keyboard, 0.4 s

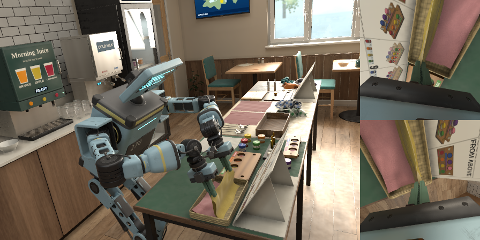R 54 664 970, 33 93 -17, 83 -37 -42, 2. L 146 663 1151, 33 93 -17, -82 37 44, 2. Base. Camera 769, -4 33 94, 99 12 0

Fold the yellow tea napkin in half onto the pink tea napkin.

R> a19 f20 w10 x2 L> a19 f19 w10 x2
